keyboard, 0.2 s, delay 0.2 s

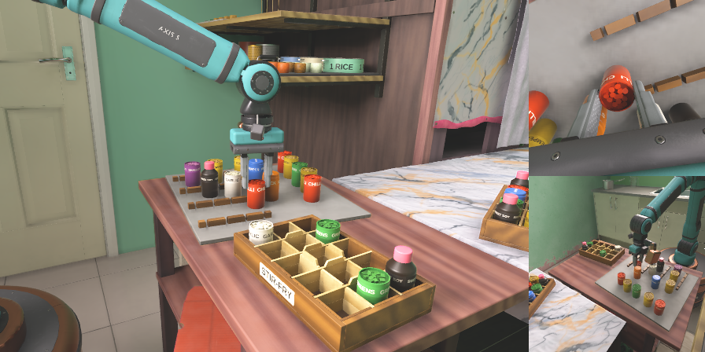R -12 278 822, 0 100 1, -97 0 -26, 40. Camera 347, 1 31 95, 100 -2 0

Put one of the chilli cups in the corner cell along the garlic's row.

> d2 r28 s7 e1 x4
